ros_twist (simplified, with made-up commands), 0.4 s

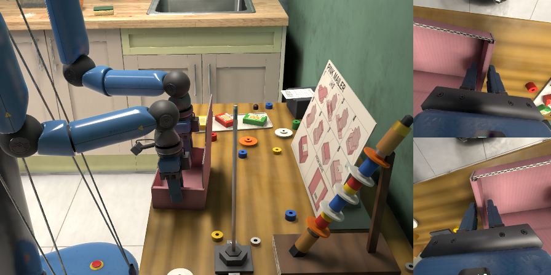R 432 -97 48, 11 -1 -99, 0 100 -1, 26. L 434 113 45, 11 1 -99, 0 100 1, 26. Base. Camera 600 -1089 753, -8 88 -48, 100 8 -2

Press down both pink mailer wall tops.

right_twist: {linear: {x: -0.001, y: -0.041, z: 0.065}, angular: {x: 0.03, y: -0.07, z: 0.00}}
right_gripper: {position: 0.026}
left_twist: {linear: {x: 0.000, y: 0.040, z: 0.068}, angular: {x: -0.02, y: -0.07, z: 0.00}}
left_gripper: {position: 0.026}
cmd_vel: {linear: {x: 0.000, y: 0.000}, angular: {z: 0.000}}
